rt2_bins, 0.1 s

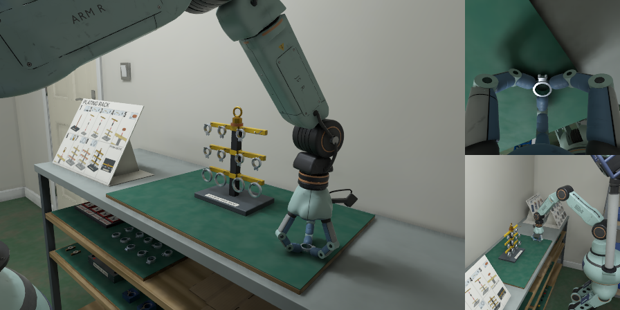R 506 -191 10, 1 0 -100, -94 -34 0, 24, tips 0 -20 130, 17 10 130, -17 10 129. Base. Camera -63 -444 356, 75 62 -23, 64 -77 4

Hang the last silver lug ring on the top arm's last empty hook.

0 128 128 131 128 128 128 239 128 128 128 129 128 129 128 128 128 128 128 128
